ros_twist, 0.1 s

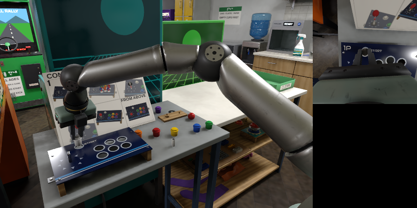R 637 389 99, 35 5 -94, 13 -99 0, 17. Base. Camera -17 490 456, 78 -50 -38, -54 -84 -1

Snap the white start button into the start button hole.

twist: {linear: {x: 0.003, y: -0.004, z: -0.026}, angular: {x: 0.00, y: 0.00, z: 0.00}}
gripper: {position: 0.000}
cmd_vel: {linear: {x: 0.000, y: 0.000}, angular: {z: 0.00}}
